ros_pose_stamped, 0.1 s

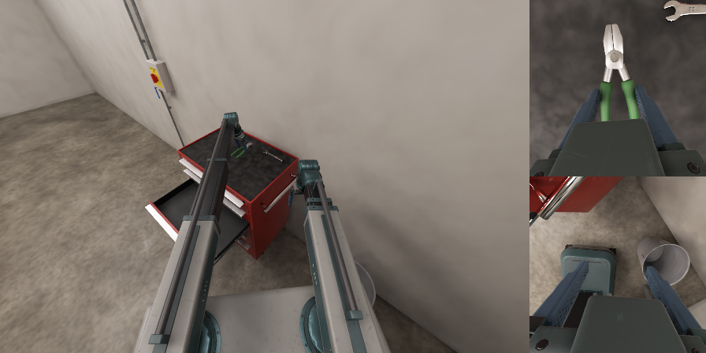R 510 -218 1015, 1 -1 -100, 0 -100 1, 80. L 954 50 1022, 18 -16 -97, -65 -76 0, 49. Camera 43 -8 1716, 68 -6 -73, -9 -100 0
right_pose: {position: {x: 0.5104, y: -0.2178, z: 1.0153}, orientation: {x: 1.000, y: 0.000, z: 0.003, w: 0.004}}
right_gripper: {position: 0.0800}
left_pose: {position: {x: 0.9540, y: 0.0497, z: 1.0218}, orientation: {x: 0.932, y: -0.343, z: 0.114, w: 0.043}}
left_gripper: {position: 0.0488}

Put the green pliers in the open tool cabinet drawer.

right_pose: {position: {x: 0.5102, y: -0.2178, z: 1.0153}, orientation: {x: 1.000, y: 0.000, z: 0.003, w: 0.004}}
left_pose: {position: {x: 0.9379, y: 0.0702, z: 1.0225}, orientation: {x: 0.930, y: -0.347, z: 0.114, w: 0.043}}
left_gripper: {position: 0.0388}
